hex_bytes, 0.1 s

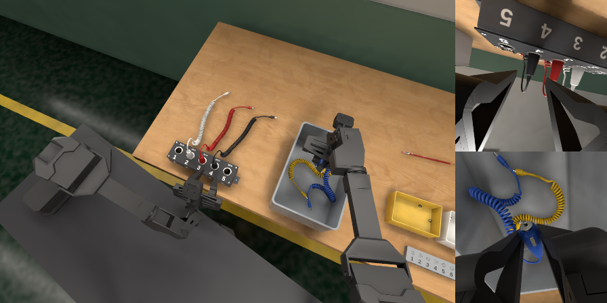R 265 735 257, 1 100 2, -91 0 41, 18. L -90 760 235, 30 34 89, -94 -1 33, 40. Camera 849, -3 92 38, 100 4 0

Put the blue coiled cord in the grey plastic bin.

7DC7F78E780D827807E0380080080080080080062F
